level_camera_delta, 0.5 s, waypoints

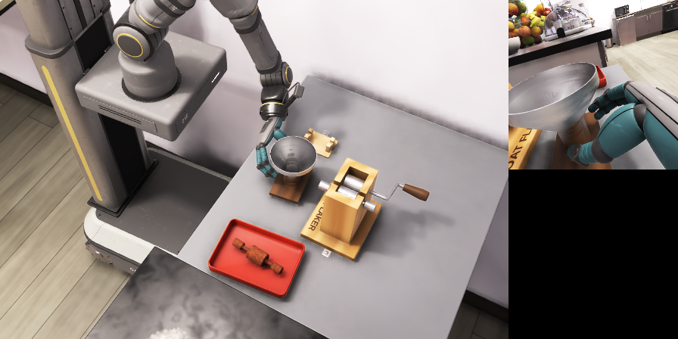R 54 1029 758, 52 50 -70, -80 0 -60, 49, tips 13 8 104, 18 71 106, 4 70 105. Camera 1852, -1 81 59, 100 1 0

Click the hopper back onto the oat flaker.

R510506484498500498485t500507500i500491500m500491500
